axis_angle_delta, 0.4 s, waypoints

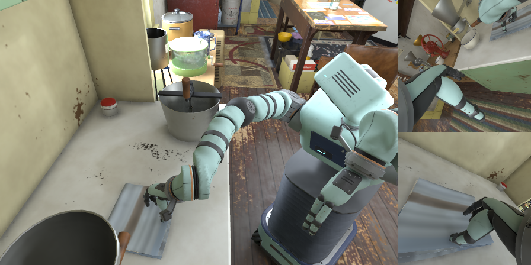R 769 -216 21, 22 0 -98, 10 -99 3, 35, tips 13 7 104, 13 72 105, 5 37 62. L 550 98 169, 0 0 -100, -100 0 0, 81, tips 13 10 103, 18 -89 104, 3 -90 105. Camera 928 146 625, -50 -57 -65, -76 65 1

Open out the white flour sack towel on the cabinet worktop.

right position: 0.1 0.0 -1.0; rotation: -0.58 -0.79 0.22 0.3; gripper: 3.5; thumb: 0.0 0.0 0.0; index: 0.0 0.0 0.0; middle: 0.0 0.0 0.0
left position: 0.0 0.0 0.0; rotation: -0.95 0.27 0.18 0.1
